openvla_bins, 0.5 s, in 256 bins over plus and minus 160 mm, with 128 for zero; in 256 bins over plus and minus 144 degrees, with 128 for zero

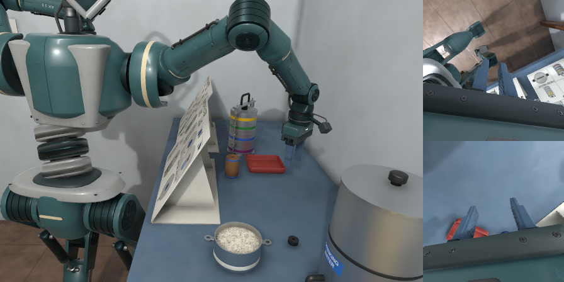R 249 57 891, -5 92 39, -66 27 -71, 57. L -450 -245 1079, -5 93 37, 70 -23 68, 18. Base. Camera 521, 5 -93 -38

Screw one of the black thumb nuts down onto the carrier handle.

110 200 46 128 130 129 126 128 128 128 128 128 128 41 128 128 128
